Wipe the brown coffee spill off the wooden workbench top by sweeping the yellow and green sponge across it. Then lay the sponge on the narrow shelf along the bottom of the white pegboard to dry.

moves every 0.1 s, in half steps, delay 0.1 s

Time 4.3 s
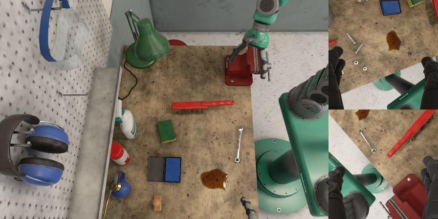C567 R560729388478583449430523567126t500425646i512574647m488574647e631651401 L536729248469585542536470588126t500575645i512426647m488426647e620659227

hold
R486504493502502501500t500505500i500495500m500495500
R466510482502506501500
R445516467504512501500t500504500i500496500m500496500
R427522458506516502500t500501500i500501500m500501500
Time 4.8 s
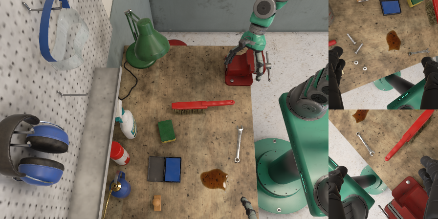C567 R554731384476584452433521571121t500430646i512569647m488569647e627651398 L536729248469585542536470588126t500575645i512426647m488426647e620659227

R415526451508518503500t500503501i500498501m500498501
R414528449505518503500t500501500i500498500m500498500
R411528449507518505500t500501500i500498500m500498500
R411528449507518505500t500502500i500499500m500499500
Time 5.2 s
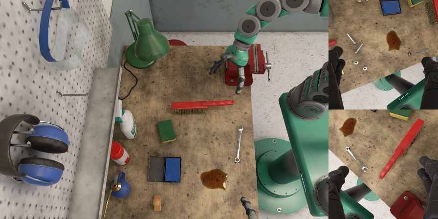C567 R536736374470586459441517579118t500432646i512567647m488567647e614652388 L536729248469585542536470588126t500575645i512426647m488426647e620659227

R411526449507520505500t500500499i500500499m500500499
R413526450507520505500t500502500i500499500m500499500
R412526452507518505500t500499499i500500499m500500499
R411526449507518505500
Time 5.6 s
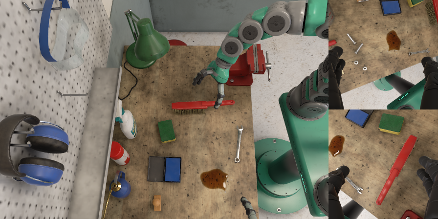C567 R517742364464588468452512587116t500433646i512566647m488566647e599656376 L536729248469585542536470588126t500575645i512426647m488426647e620659227

R410528451507520505500t500499500
R413536450507520505500
R418546454507518505500
R421554456505520506500
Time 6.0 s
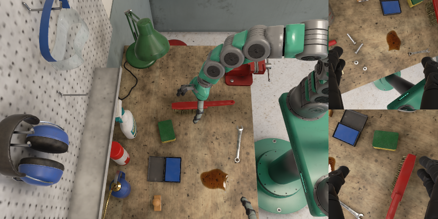C567 R499749354459588478464507593117t500432646i512567646m488567646e585663362 L536729248469585542536470588126t500575645i512426647m488426647e620659227

R429566459507520505500
R439574465507520505500
R450570473507518505500
R467558480505514503500
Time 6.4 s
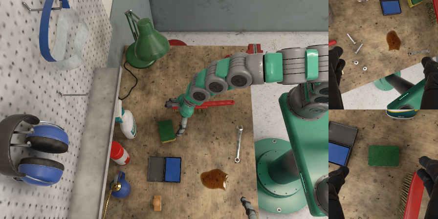C567 R486764347455588488477502597117t500432646i512567646m488567646e574675349 L536729248469585542536470588126t500575645i512426647m488426647e620659227

R482536488502508504500
R492516497
hold
hold
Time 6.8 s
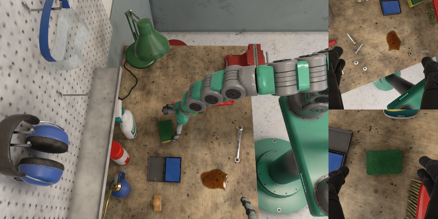C567 R483768345453588490480500598117t500432646i512567646m488567646e572678347 L536729248469585542536470588126t500575645i512426647m488426647e620659227

R500504500
R494520498
R489540498
R487552498500502500500
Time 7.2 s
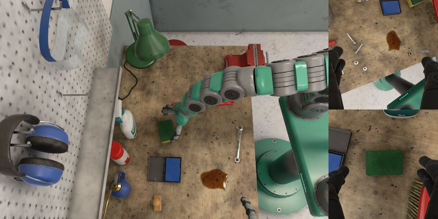C567 R482773345453588490480500598117t500432646i512567646m488567646e570680347 L536729248469585542536470588126t500575645i512426647m488426647e620659227

R487556498
R488552499
R491546499
R492542497
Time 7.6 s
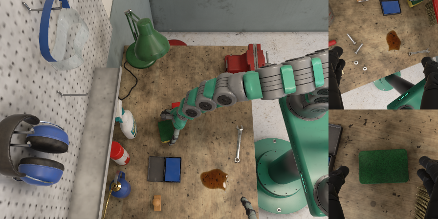C567 R480783345453588491481500598117t500432646i512567646m488567646e564686347 L536729248469585542536470588126t500575645i512426647m488426647e620659227

R494536498
R498522499
hold
R498498499
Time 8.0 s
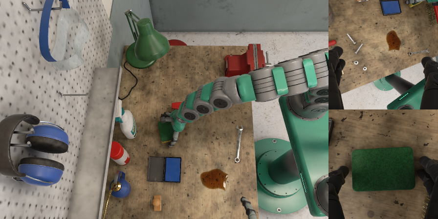C567 R479789345453588491481500598117t500432646i512567646m488567646e561688347 L536729248469585542536470588126t500575645i512426647m488426647e620659227

hold
hold
hold
Rt500506499i500493500m500493500
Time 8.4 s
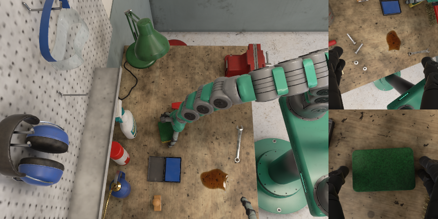C567 R479789345453588491481500598117t500432646i512567646m488567646e561688347 L536729248469585542536470588126t500575645i512426647m488426647e620659227

Rt500511499i500488500m500488500
Rt500511500i500487500m500487500
Rt500508500i500487500m500487500
Rt500505500i500494500m500494500
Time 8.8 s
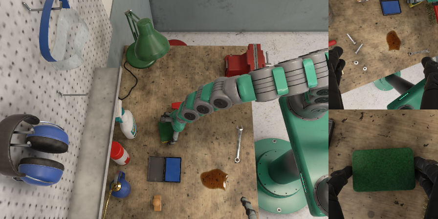C567 R479789345453588491481500598092t500443645i512553646m488553646e561688347 L536729248469585542536470588126t500575645i512426647m488426647e620659227

Rt500505500i500494500m500494500
Rt500507500i500495500m500494500
Rt500502501i500498501m500498501
Rt500502501i500495501m500495501
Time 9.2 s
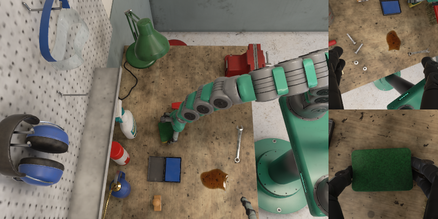C567 R479788345453588491481500598086t500446645i512549646m488549646e561688347 L536729248469585542536470588126t500575645i512426647m488426647e620659227

Rt500503500i500495500m500495500
hold
R500500500t500504500i500495500m500495500
Rt500504500i500495500m500495500
